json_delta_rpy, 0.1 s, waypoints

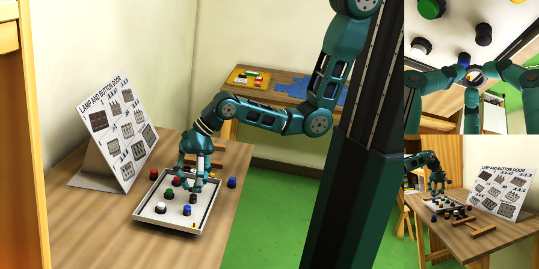R 466 -33 100, 14 32 -94, -80 59 8, 26, tips 0 -18 152, 20 12 152, -20 11 152. Base. Camera 861 838 696, -38 -82 -42, -92 38 9

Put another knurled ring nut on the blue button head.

{"arm": {"position": {"x": 17.3, "y": 23.7, "z": -8.3}, "rotation": {"roll": -15.1, "pitch": 5.3, "yaw": 20.7}, "grip": 0.08, "thumb": {"thumb_x": 0.0, "thumb_y": 5.9, "thumb_z": -3.0}, "index": {"index_x": -13.1, "index_y": -5.1, "index_z": -6.0}, "middle": {"middle_x": 13.0, "middle_y": -3.0, "middle_z": -5.0}}, "base": {"forward": 0.2, "left": 0.0, "turn_left": 0.0}}
